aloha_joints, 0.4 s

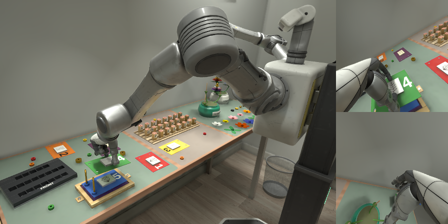R joints 85 77 -59 107 -109 95 -105, 602 -304 318, 1 0 -100, 87 -49 0, 104, tips 9 -10 133, 25 112 135, 7 113 135, -11 113 131. L joints 24 121 -61 121 115 -10 -1, 428 583 109, -1 -14 -99, -100 5 0, 23, tips 15 -22 122, 18 -74 124, 7 -48 68, -11 -46 60. Torso joints 676. Base. Camera -181 966 569, 62 -69 -36, -73 -68 5
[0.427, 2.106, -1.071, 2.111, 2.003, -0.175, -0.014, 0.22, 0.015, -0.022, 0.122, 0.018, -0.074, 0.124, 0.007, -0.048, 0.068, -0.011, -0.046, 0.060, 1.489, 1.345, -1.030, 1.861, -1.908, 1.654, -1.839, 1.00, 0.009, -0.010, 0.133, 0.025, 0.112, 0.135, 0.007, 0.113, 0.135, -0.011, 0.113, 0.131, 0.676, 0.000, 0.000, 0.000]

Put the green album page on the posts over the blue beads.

[0.580, 2.076, -1.189, 2.031, 2.241, -0.245, -0.240, 0.07, 0.016, -0.032, 0.120, 0.019, -0.065, 0.121, 0.007, -0.048, 0.068, -0.011, -0.046, 0.060, 1.488, 1.345, -1.030, 1.861, -1.908, 1.654, -1.839, 1.00, 0.009, -0.010, 0.133, 0.025, 0.112, 0.135, 0.007, 0.113, 0.135, -0.011, 0.113, 0.131, 0.676, 0.000, 0.000, 0.000]
